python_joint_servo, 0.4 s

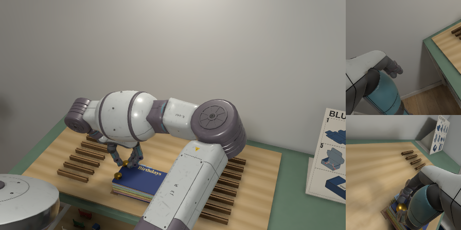R joints 153 24 -110 111 93 -106 152, 674 -62 86, 0 1 -100, 30 -95 -1, 14, tips 22 40 153, 33 76 154, 9 73 153. L joints 86 73 -9 113 76 -101 25, 631 494 242, 0 0 -100, -100 0 0, 119, tips 21 13 152, 30 -130 154, 6 -130 154. Torso joints 279. Base. Camera -190 -407 985, 78 16 -61, 21 -98 1
right.servo_j([2.669, 0.422, -1.923, 1.933, 1.629, -1.857, 2.654])
right.gripper.move(0.014)
right.move_thumb(0.022, 0.040, 0.153)
right.move_index(0.033, 0.076, 0.154)
right.move_middle(0.009, 0.073, 0.153)
left.servo_j([1.508, 1.277, -0.160, 1.975, 1.335, -1.755, 0.438])
left.gripper.move(0.119)
left.move_thumb(0.021, 0.013, 0.152)
left.move_index(0.030, -0.130, 0.154)
left.move_middle(0.006, -0.130, 0.154)
torso.move(0.279)
base.move(0.000, 0.000, 0.000)

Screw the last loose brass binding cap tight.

right.servo_j([2.724, 0.328, -2.033, 1.789, 1.896, -1.865, 2.955])
right.gripper.move(0.016)
right.move_thumb(0.023, 0.039, 0.153)
right.move_index(0.033, 0.077, 0.154)
right.move_middle(0.009, 0.075, 0.154)
left.servo_j([1.506, 1.276, -0.160, 1.973, 1.335, -1.753, 0.438])
